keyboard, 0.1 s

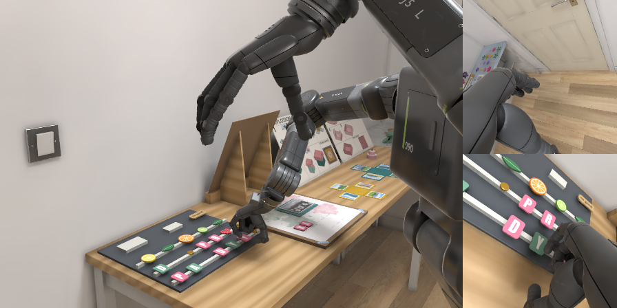R 52 562 1109, 4 100 -3, -78 5 63, 30, tips 16 16 107, 16 78 107, 6 44 74, -10 41 66, -21 39 59. L 31 114 516, 0 100 0, 100 0 5, 96, tips 15 12 123, 21 -106 124, 4 -106 125, -13 -107 122, -28 -104 102. Base. Camera 609, 0 27 96, 100 0 0

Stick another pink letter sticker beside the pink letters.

R> a18 f1 s14
